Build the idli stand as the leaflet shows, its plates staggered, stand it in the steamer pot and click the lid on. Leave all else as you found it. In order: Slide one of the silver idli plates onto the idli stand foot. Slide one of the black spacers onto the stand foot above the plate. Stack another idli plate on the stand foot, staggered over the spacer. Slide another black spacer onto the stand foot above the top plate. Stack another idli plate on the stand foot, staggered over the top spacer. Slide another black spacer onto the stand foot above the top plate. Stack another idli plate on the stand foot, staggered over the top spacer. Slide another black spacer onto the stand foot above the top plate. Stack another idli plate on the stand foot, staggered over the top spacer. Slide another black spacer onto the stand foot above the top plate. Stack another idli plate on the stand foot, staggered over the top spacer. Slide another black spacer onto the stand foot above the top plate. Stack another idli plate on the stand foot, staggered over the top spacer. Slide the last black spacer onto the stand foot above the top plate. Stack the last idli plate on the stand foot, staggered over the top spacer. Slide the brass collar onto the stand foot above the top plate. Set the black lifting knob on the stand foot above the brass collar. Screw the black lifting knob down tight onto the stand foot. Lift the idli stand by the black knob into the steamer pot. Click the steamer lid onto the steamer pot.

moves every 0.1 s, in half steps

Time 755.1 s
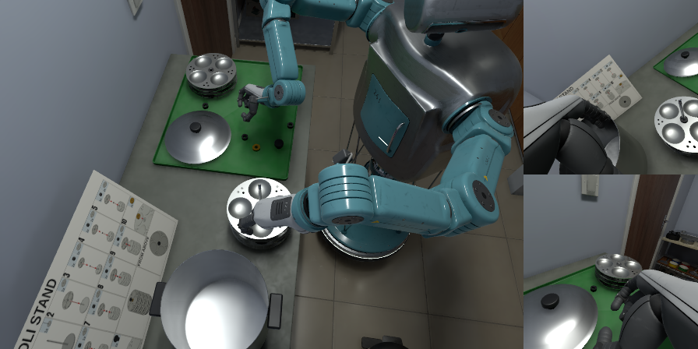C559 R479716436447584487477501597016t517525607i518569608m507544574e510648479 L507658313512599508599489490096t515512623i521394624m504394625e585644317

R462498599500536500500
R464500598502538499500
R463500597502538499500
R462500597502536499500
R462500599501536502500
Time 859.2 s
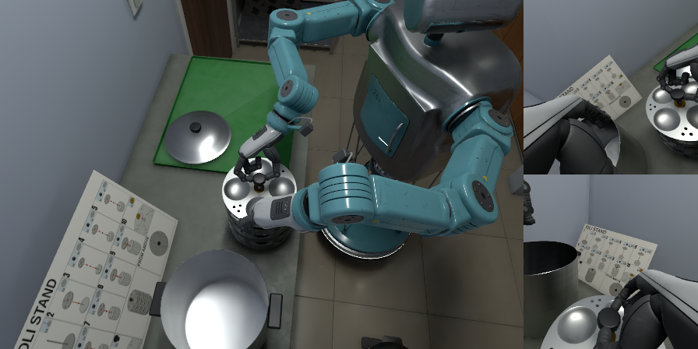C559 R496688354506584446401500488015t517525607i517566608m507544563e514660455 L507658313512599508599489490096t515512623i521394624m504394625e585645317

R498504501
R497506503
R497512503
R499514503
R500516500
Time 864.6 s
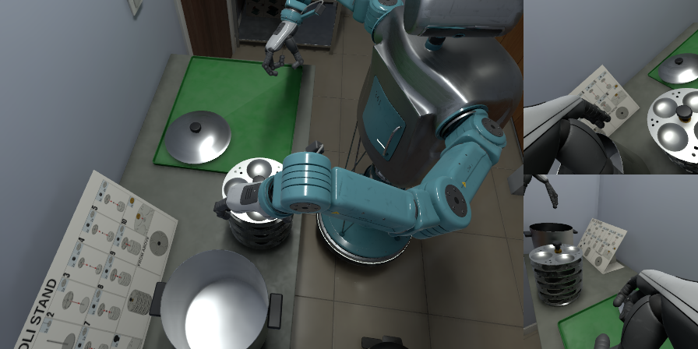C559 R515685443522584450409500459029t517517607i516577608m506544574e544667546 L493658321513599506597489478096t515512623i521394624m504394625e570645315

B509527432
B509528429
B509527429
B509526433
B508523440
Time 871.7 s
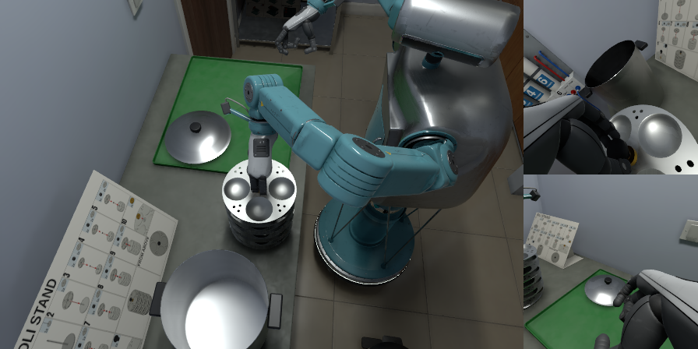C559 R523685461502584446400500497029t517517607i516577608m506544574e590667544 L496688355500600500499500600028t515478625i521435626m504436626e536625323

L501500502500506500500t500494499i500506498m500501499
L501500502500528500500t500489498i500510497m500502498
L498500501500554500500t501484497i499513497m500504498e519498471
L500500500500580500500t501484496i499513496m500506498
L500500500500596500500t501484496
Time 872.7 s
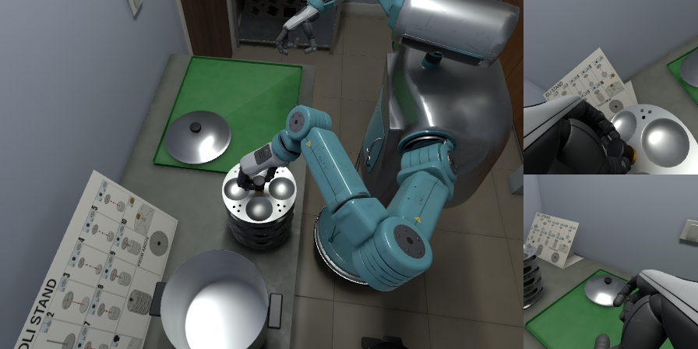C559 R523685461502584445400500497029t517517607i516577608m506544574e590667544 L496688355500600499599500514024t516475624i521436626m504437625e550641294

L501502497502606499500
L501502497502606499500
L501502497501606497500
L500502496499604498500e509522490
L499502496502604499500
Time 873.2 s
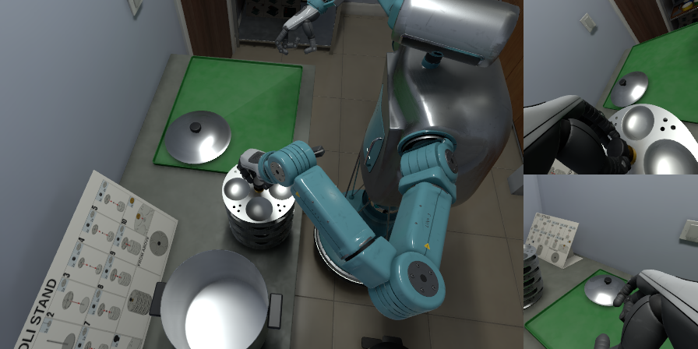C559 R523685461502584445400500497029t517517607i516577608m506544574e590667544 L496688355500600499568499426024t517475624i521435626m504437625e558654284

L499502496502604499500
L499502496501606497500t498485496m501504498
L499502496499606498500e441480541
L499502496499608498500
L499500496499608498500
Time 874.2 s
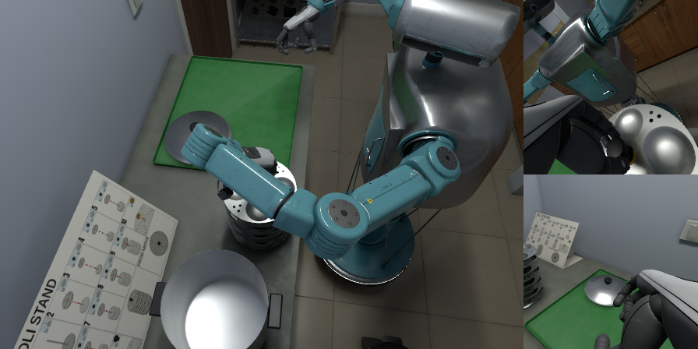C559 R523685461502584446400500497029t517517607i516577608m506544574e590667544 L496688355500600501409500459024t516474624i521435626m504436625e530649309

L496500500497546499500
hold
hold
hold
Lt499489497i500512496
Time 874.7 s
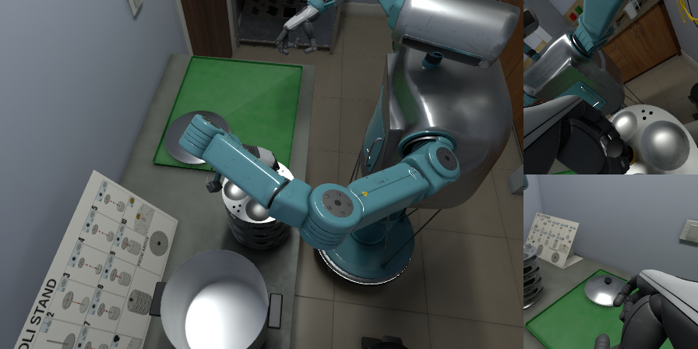C559 R524685461502584445400500497029t517517607i516577608m506544574e590668544 L496688355500600500404500472024t515474624i521435626m504436625e528648313

Lt500496499i500505499m500502499
L498500501500498500500t500501500i500499500m500499500
L498500501500494500500i499499500m500499500
L498500501500470500500t500502500i499499500m500498500
L498500501500442500500t500503500i499498500m500498500
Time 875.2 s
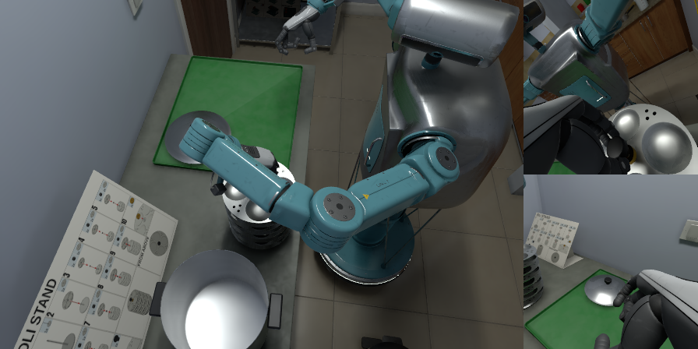C559 R523685461502584445400500497029t517517607i516577608m506544574e590668544 L496688355500600500409500458029t515476624i521432626m504433626e529649312

L497500499500416500500t500505500i500495499m500494500e537504446
L497500499500398500500i500493499m500494500
L500500500500390500500t500501500e567506426
L502502499502388499500i500499500
L500500500502388499500
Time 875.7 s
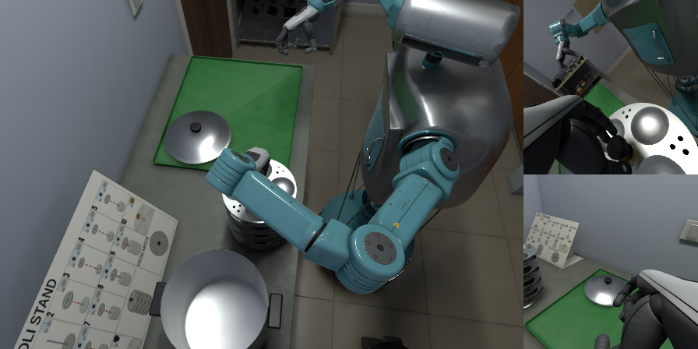C559 R523685461502584445400500497029t517517607i516577608m506544574e590667544 L496688355500600499481499402038t515479624i521426626m504427626e543650295

L499500498500388500500i500502500e573512445
L500500500500390500500
L501498502503392501500
L500498500503394501500
L500500500502396499500
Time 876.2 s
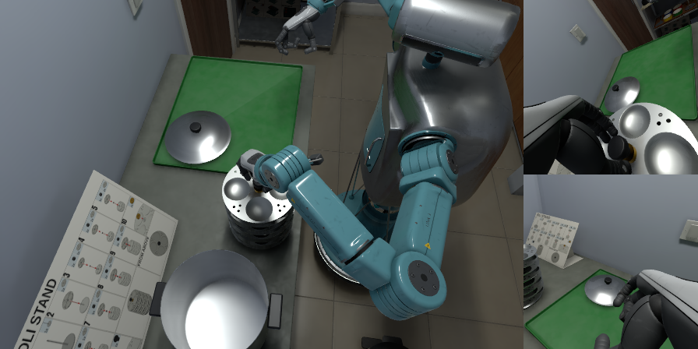C559 R523685461502584445400500497029t517517607i516577608m506544574e590667544 L496688355500600499572500431037t515479624i521427626m504427626e558654284

L500500500500396500500
L500500500500394500500
L500498500500392500500
L498498501501388502500
L498500501501386502500e444426570
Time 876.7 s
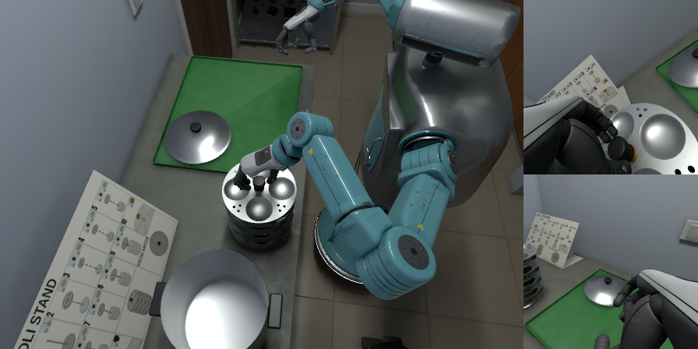C559 R523685461502584446400500497029t517517607i516577608m506544574e590667544 L496688355500600500598500522037t515479624i521427626m504427626e552644291

L500500500500386500500
L500500500500388500500e447432594
L500502500500388500500
L500500500500386500500e458462588
L500500500500388500500e464472583
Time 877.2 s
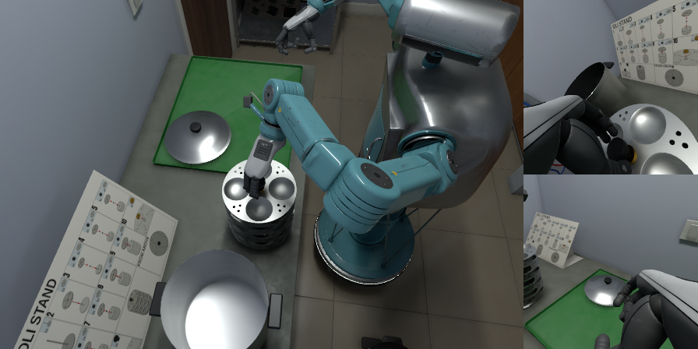C559 R523685461502584446400500497029t517517607i516577608m506544574e590667544 L496688355500600500531499595037t515479624i521427626m504427626e538629314

L501500502498398501500e474478571
L501500502498414501500e485478560
L500500500500442500500
hold
L499500498500496500500
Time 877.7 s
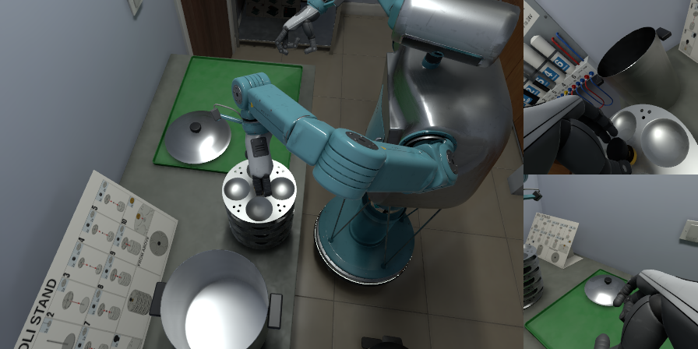C559 R523685461502584446400500497029t517517607i516577608m506544574e590667544 L496688355500600500477500597037t515479624i521427626m504427626e534625326

L500500500
Li500501500m500501500
Lt500496501i500506500m500506500
hold
Lt500495500i500506500m500506500
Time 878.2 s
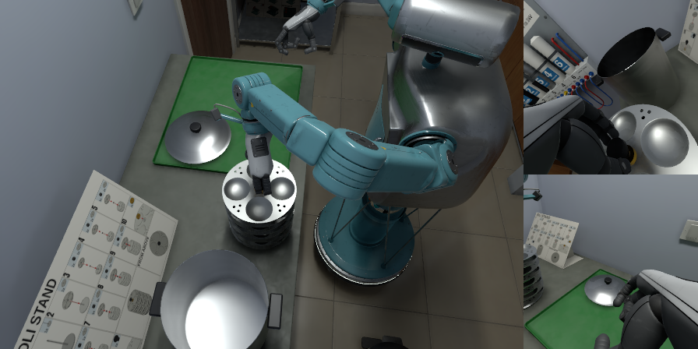C559 R523685461502584445400500497029t517517607i516577608m506544574e590667544 L496688355500600500478500597029t515477625i521432626m504432626e534625326

Lt500494500i500506500m500506500
Lt500499500i500506500m500506500
L500500500500502500500i500501499m500503499
Lt500491498i500505498
Lt501484496i500508497m500503498
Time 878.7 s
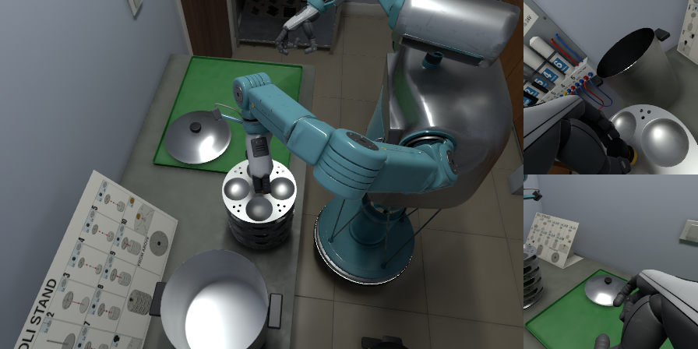C559 R523685461502584445400500497029t517517607i516577608m506544574e590667544 L496688355500600500479500598025t515475625i521434625m504435626e535625326

L500500500500518500500t501481495i499512497m500505498
L500500500500542500500
L499500498500570500500e521494468
L499500498500592500500
L499500498500602500500
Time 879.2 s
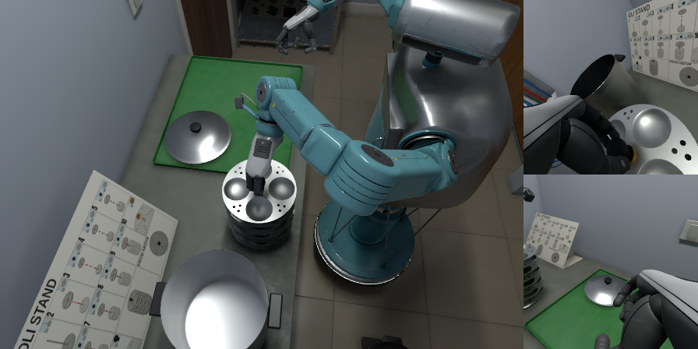C559 R523685461502584445400500497029t517517607i516577608m506544574e590667544 L496688355500600500535500594024t516474625i521435626m504436625e539624319

L499502498502606499500
L499502498502606499500e537554405
L500502500500606500500e536578402
L499502498500606500500
L499502498500608500500
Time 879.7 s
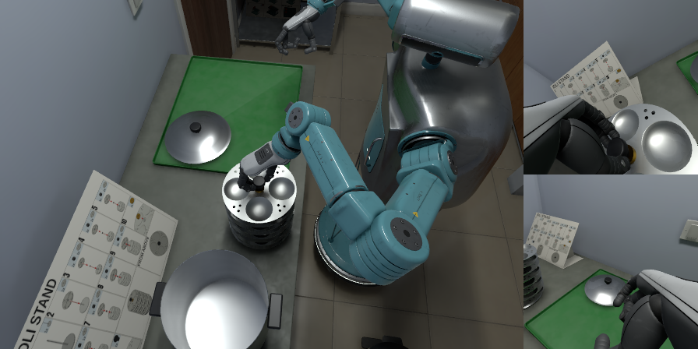C559 R523685461502584445400500497029t517517607i516577608m506544574e590668544 L496688355500600500597500523024t516474625i521435626m504436625e549639296

L499502498502608499500
L499502498502606499500
L499502496502604499500
L499502496500604500500e519526484
L499502496499602498500
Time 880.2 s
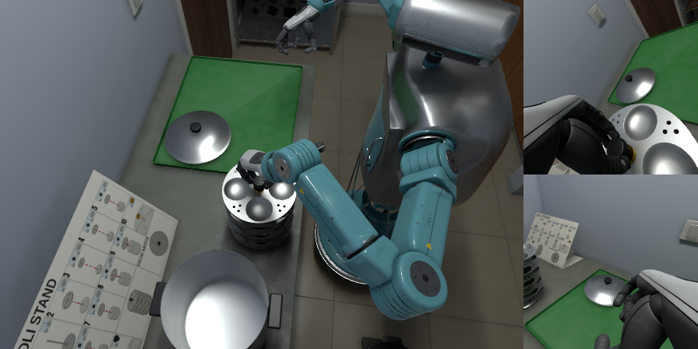C559 R523685461502584445400500497029t517517607i516577608m506544574e590667544 L496688355500600499574500433024t517474625i521434626m504436625e559654284

L499502496501602497500
L497502497501602497500t498483495
L497500499501604497500
L497500499501606497500
L497502499501608497500e433484553
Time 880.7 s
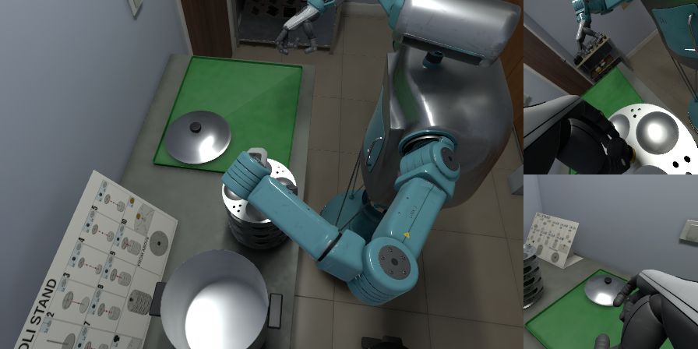C559 R523685461502584446400500497029t517517607i516577608m506544574e590667544 L496688355500600500489500401024t516473624i521434626m504436625e548653290

L497500499500608500500
L497500499499608498500
L497500499499600498500e435484574
L497500499499586498500
L498500501499562498500t498485496i500514496e469488547
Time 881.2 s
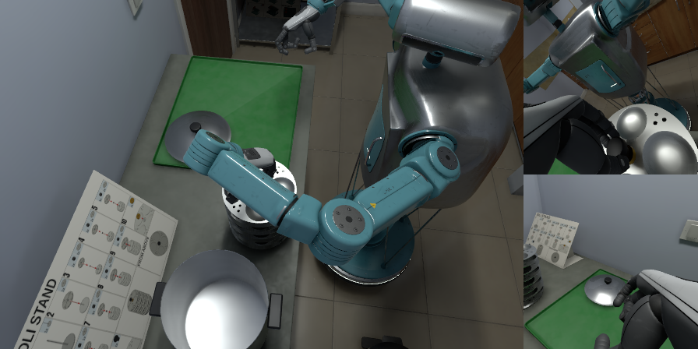C559 R523685461502584446400500497029t517517607i516577608m506544574e590667544 L496688355500600500416500445024t516473624i521434626m504435625e532650306

L498500501499532498500
hold
hold
hold
Lt500491498i499507498m500503499
L498500501498498501500t500499500i500501500m500501500
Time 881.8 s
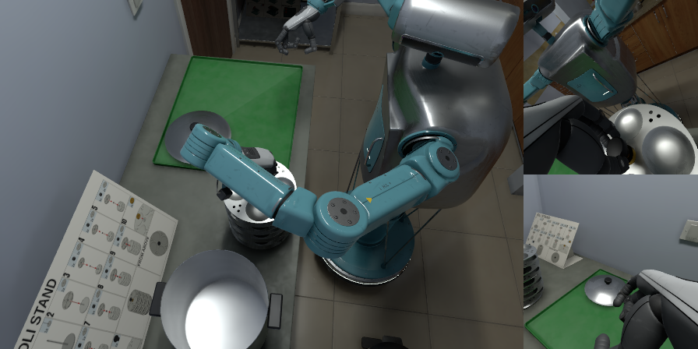C559 R523685461502584445400500497029t517517607i516577608m506544574e590668544 L496688355500600500412500453024t515474625i522434626m504435626e530649309

Lt500501500i500499500m500499500
L498500501500492500500t500501500i500499500m500498500
L498500501499472498500t500502500i500498500m500498500
L498500501500446500500t500503500i500498500m500497500
L499500498500420500500t500506499i500493499m500494499e545502445
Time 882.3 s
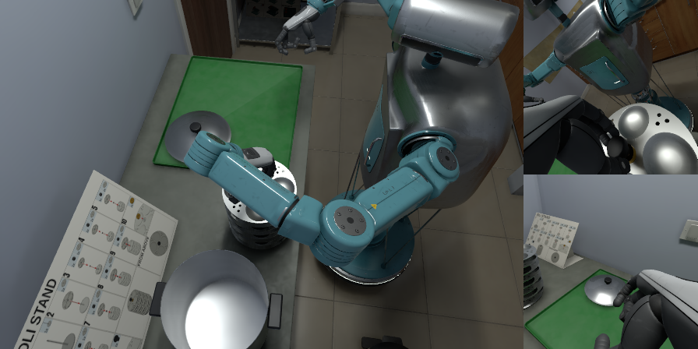C559 R523685461502584445400500497029t517517607i516577608m506544574e590668544 L496688355500600500428499430031t515477625i522430626m504431626e533649306

L499500498500402500500t500503500i499494499
L500500500500394500500i499497499m500497500
L500500500502392499500e572510437
L500500500502394499500i500502500
L502500499500394500500
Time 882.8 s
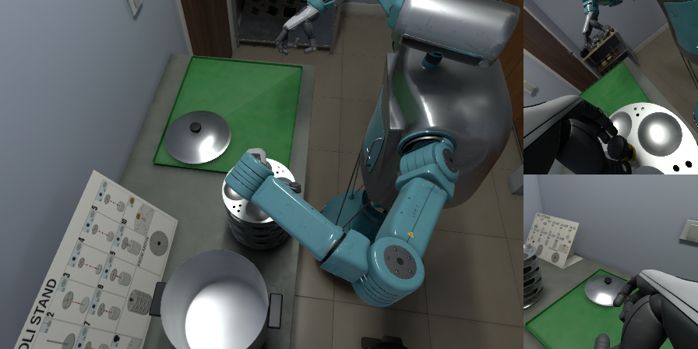C559 R523685461502584445400500497029t517517607i516577608m506544574e590667544 L496688355500600499517499401037t515479625i521427625m504427626e550651290

L500500500501394502500
L500498500503396501500
L500498500502398499500
L500500500500398500500
L500500500500396500500
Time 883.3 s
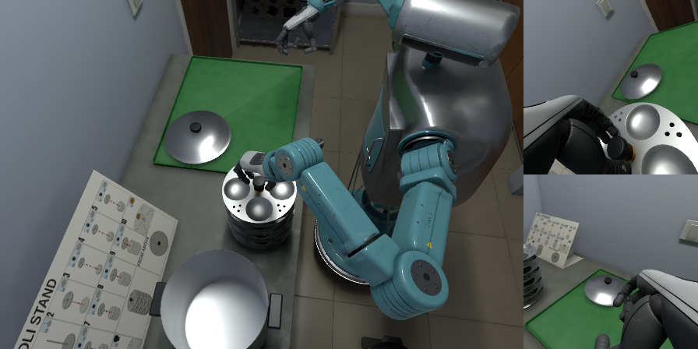C559 R523685461502584445400500497029t517517607i516577608m506544574e590667544 L496688355501600499590499456037t515479625i521427625m504427626e559653284

L498500501500394500500
L497498499501392502500
L498498501501390502500e449430561
L500500500500392500500
L500500500500392500500e446432586
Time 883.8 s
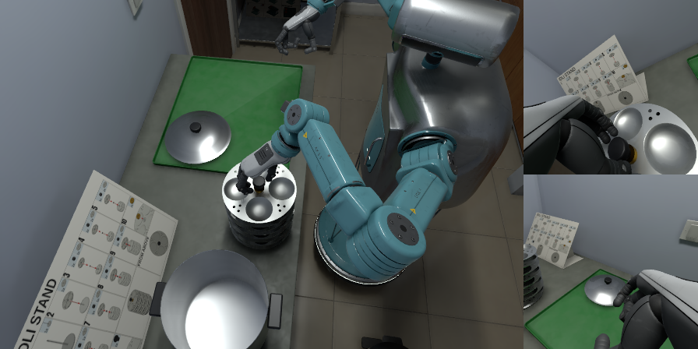C559 R523685461502584446400500497029t517517607i516577608m506544574e590668544 L496688355501600500587500550037t515479625i521427625m504427626e547638297

L500500500500392500500e452438590
L500500500500392500500
L501500502500392500500e459472581
L501502502500394500500e466478576
L501500502498406501500
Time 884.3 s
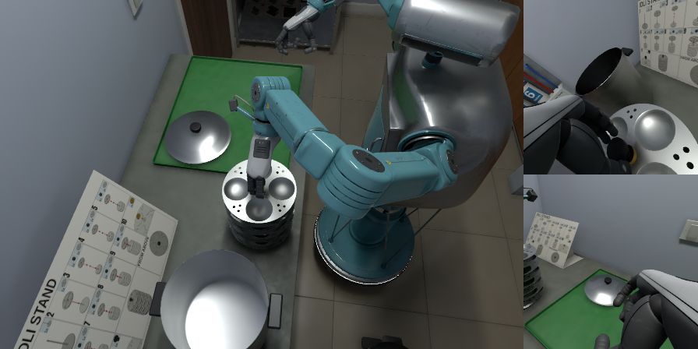C559 R523685461502584446400500497029t517517607i516577608m506544574e590667544 L496688355501600500506500600037t515479625i521427625m504427626e536627319

L500500500498422501500e489480552
L500500500500452500500
L498498501501482502500
hold
hold
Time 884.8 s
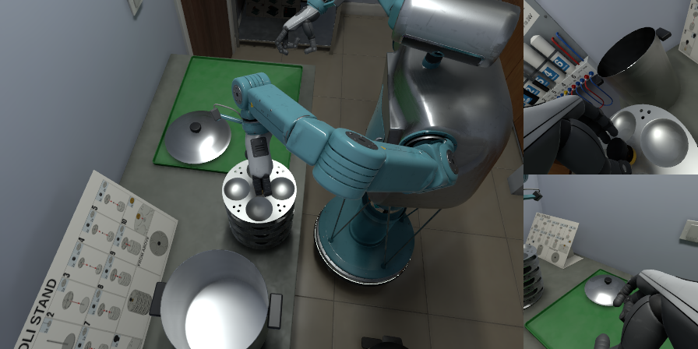C559 R523685461502584446400500497029t517517607i516577608m506544574e590667544 L496688355500600500477500597037t515479625i521427625m504427626e534625326

Lt500497500i500501500m500502500
Lt500494500i500505500m500506500
hold
Lt500494500i500505500m500506500
L502500499500502500500t500500499i500505500m500506500
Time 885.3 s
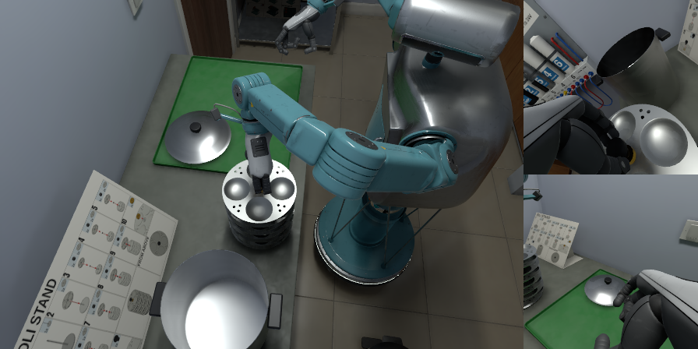C559 R523685461502584445400500497029t517517607i516577608m506544574e590667544 L496688355500600500478500597027t515475625i521433625m504434626e534625326

Li500505500m500506499
Lt500494499i500501500m500501499
L500500500500506500500t501486498i499504499m500501499
L498500501500528500500t501480495i499507497m500503498
L499500498500552500500i499509497e517492478
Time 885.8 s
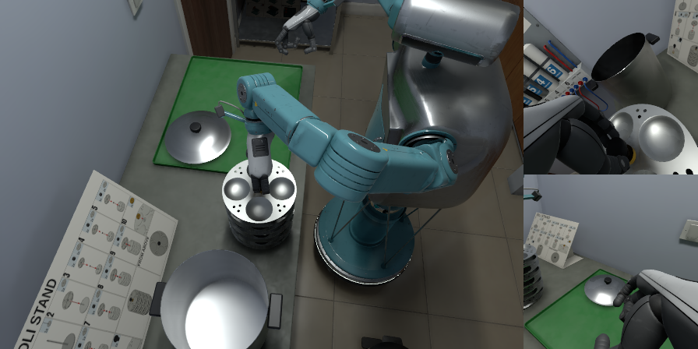C559 R523685461502584445400500497029t517517607i516577608m506544574e590667544 L496688355500600500492500600024t516473624i521434625m504435625e535625325

L501500497500578500500t501482495i500510497m501506498
L499500498500598500500
L499500496500606500500
L499502498500608500500t500482495
L499502498500608500500e538562403
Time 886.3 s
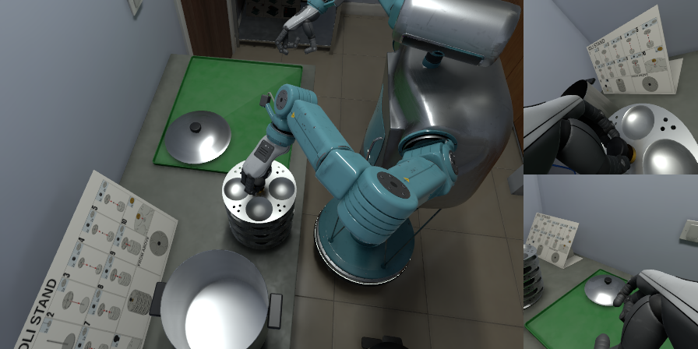C559 R523685461502584445400500497029t517517607i516577608m506544574e590667544 L496688355500600500573500568024t516473624i522434625m504436625e543628309

L499500498500608500500e540584400
L499500496500608500500
L499502496500608500500
L497502499500608500500
L497502499502606499500
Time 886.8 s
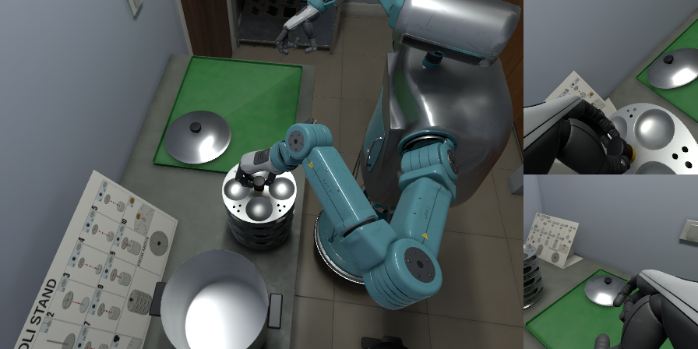C559 R523685461502584445400500497029t517517607i516577608m506544574e590667544 L496688355501600499597499477024t516473624i522434625m504436625e555648288

L497500497502604499500
L497500497502604499500e514526486
L497500499503604501500
L497500499503602501500
L497500499502604499500t498483495
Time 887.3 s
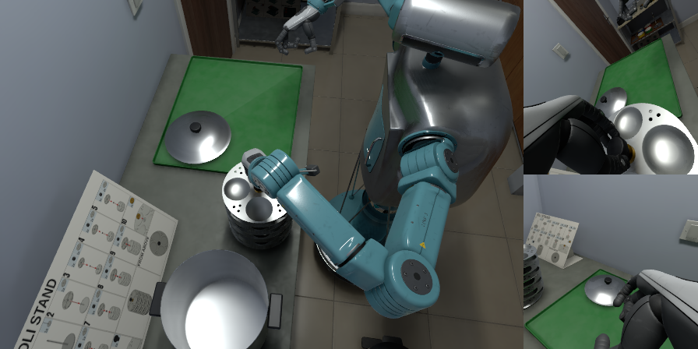C559 R523685461502584445400500497029t517517607i516577608m506544574e590667544 L496688355500600499539500408023t516473624i522434625m504435625e556655285

L497500499500606500500e444482538
L497500499500608500500
L497500499500608500500
L498500501501608497500e426484568
L498500501499608498500
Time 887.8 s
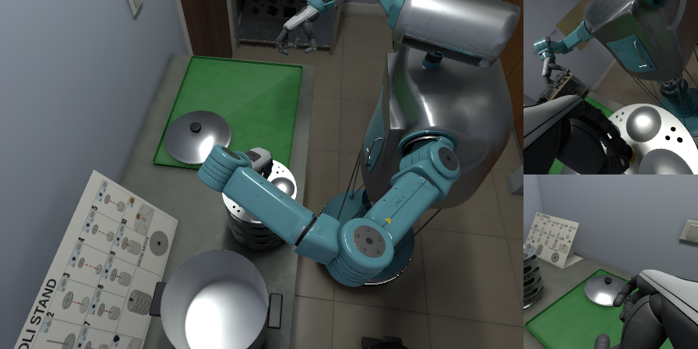C559 R523685461502584446400500497029t517517607i516577608m506544574e590667544 L496688355500600500445500417023t515473624i522433625m504435625e540651298

L498500501500596500500
L498500501500580500500e458486558
L498500501500550500500
hold
hold
